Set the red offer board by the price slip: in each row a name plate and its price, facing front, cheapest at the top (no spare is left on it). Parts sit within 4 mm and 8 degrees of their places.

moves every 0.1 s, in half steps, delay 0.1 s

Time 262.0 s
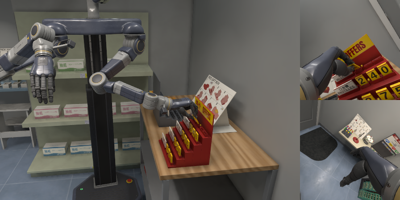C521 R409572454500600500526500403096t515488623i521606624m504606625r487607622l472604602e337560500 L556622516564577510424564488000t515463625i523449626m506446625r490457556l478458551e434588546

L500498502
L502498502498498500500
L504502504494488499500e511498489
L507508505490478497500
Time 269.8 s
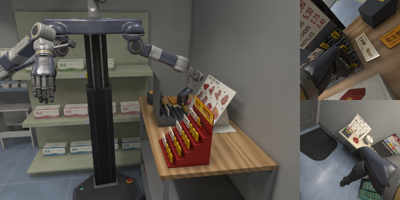C521 R409572454500600500526500403096t515488623i521606624m504606625r487607622l472604602e337559500 L562662654509600501599491514012t515466624i523440625m506439625r490460566l478461560e545575601

Lt500502501r500500501
Li500498501m500500501r500500501l500500501
hold
hold
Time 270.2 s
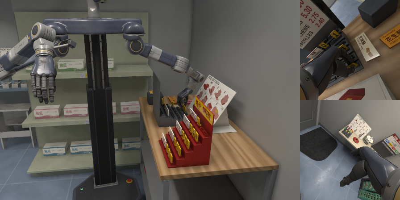C521 R409572454500600500526500403096t515488623i521606624m504606625r487607622l472604602e337559500 L562662654509600501599491514012t515467625i523439625m506440625r490460566l479461560e545575601

hold
hold
Lt500495500i500505500m500504500
Lt500494500m500505500
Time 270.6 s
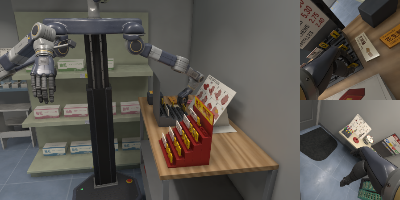C521 R409572454500600500526500403096t515488623i521606624m504606625r487607622l472604602e337559500 L562662655509600501599491514012t515467625i523439625m506440625r490460566l479461560e545574601

Lt500494500i500506500m500505500
Lt500494500i500506500m500505500
Lt500498499i500502499m500501499
Lt500493497i499503498m500502498r500500499l500500499
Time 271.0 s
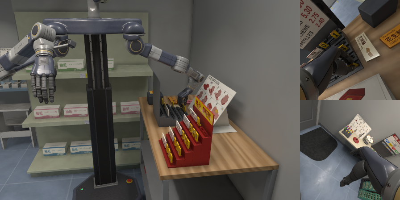C521 R409572454500600500526500403096t515488623i521606624m504606625r487607622l472604602e337559500 L562662655509600501599491514002t515462625i524445626m506445626r490460566l479461560e545574601

Lt501488496i499504498m499504498r500500497l500500497
Lt501486495i499505498m499505498l501500497
Lt501488496i499506498r500500497
Lr500500497l501499498
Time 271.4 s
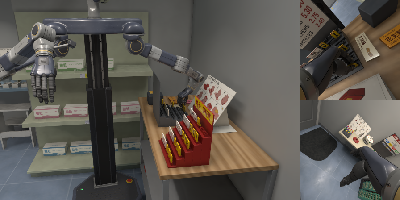C521 R409572454500600500526500403096t515488623i521606624m504606625r487607622l472604602e337559500 L562662655509600501599491514001t515460624i524445626m506444625r490460563l479461557e545574601

L498496502m500506497l500500498
L496482500500502500500r500500497l500500498
L494464499502504500500l500500498
L491446491508514501500r500499497l500499498e516476432
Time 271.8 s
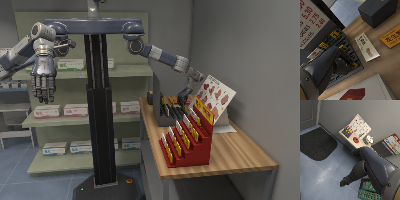C521 R409572454500600500526500403096t515488623i521606624m504606625r487607622l472604602e337559500 L562661655509600501599491514001t515460624i524445626m506445625r490460560l479460555e545574600

L486432481512526503500e513472400
L483428465516538503500l500499498e500480373
L480430454518546504500r499499498e481490359
L478438440518548504500e460498355
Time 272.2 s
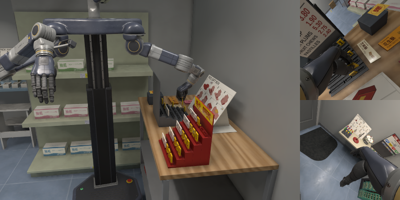C521 R409572454500600500526500403096t515488623i521606624m504606625r487607622l472604602e337559500 L559647650509599508599491495000t515460624i524445626m506445625r490459558l478459552e547569580

L479448430519548506500e441506359
L478458418517548508500t502489496r500498499l500499499e421510365
L480468410517550508500e402512373
L479474404517550506500e385512384
